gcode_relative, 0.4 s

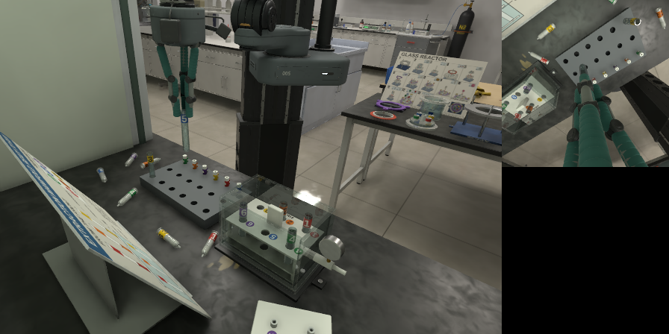R 411 -324 271, -1 0 -100, -66 -75 1, 15. Camera 1062 -300 485, -86 17 -48, 17 98 5

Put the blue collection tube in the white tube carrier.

G91 G1 X77.3 Y57.9 Z-1.2 A-0.2 B-0.1 C-4.0 S11.9
